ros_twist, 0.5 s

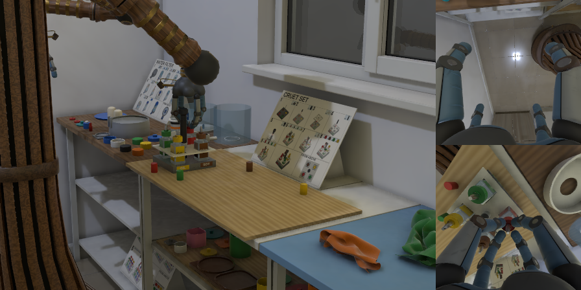R 551 89 155, 0 -1 -100, 100 7 0, 24, tips 0 -22 179, 22 0 180, 0 22 179, -22 0 179. L 111 655 309, 0 0 -100, 66 -75 0, 195, tips 0 110 179, 110 0 179, 0 -110 179, -110 0 179. Base. Camera -548 -2062 698, 48 84 -25, 87 -49 0

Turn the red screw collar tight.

right_twist: {linear: {x: 0.000, y: 0.000, z: -0.016}, angular: {x: 0.00, y: -0.01, z: -0.13}}
right_gripper: {position: 0.024}
right_thumb: {thumb_x: 0.000, thumb_y: 0.000, thumb_z: 0.000}
right_index: {index_x: 0.000, index_y: 0.000, index_z: 0.000}
right_middle: {middle_x: 0.000, middle_y: 0.000, middle_z: 0.000}
right_ring: {ring_x: 0.000, ring_y: 0.000, ring_z: 0.000}
left_twist: {linear: {x: -0.001, y: 0.000, z: 0.000}, angular: {x: 0.00, y: 0.00, z: 0.00}}
left_gripper: {position: 0.195}
left_thumb: {thumb_x: 0.000, thumb_y: 0.000, thumb_z: 0.000}
left_index: {index_x: 0.000, index_y: 0.000, index_z: 0.000}
left_middle: {middle_x: 0.000, middle_y: 0.000, middle_z: 0.000}
left_ring: {ring_x: 0.000, ring_y: 0.000, ring_z: 0.000}
cmd_vel: {linear: {x: 0.000, y: 0.000}, angular: {z: 0.000}}
